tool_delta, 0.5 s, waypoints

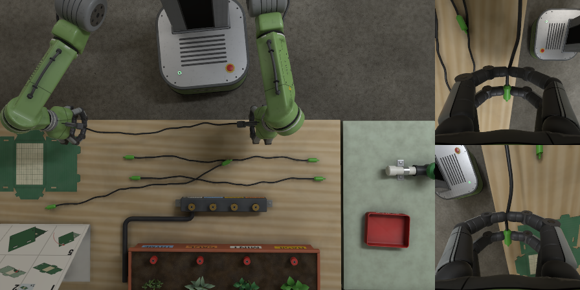R -459 1100 77, 18 98 -5, -14 -3 -99, 0, tips 18 -8 131, 18 7 131, -18 11 129, -18 -12 129. L 96 1100 79, -18 98 -3, -7 2 100, 0, tips 19 8 130, 18 -6 130, -18 -12 129, -18 11 129. Base. Camera 1183, -2 100 2, 100 2 0

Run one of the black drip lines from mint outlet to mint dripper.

R523510423485556535501t500518486i500474478m500476483r500525483 L522494428506552484501t500482486i500527478m500525482r500476483
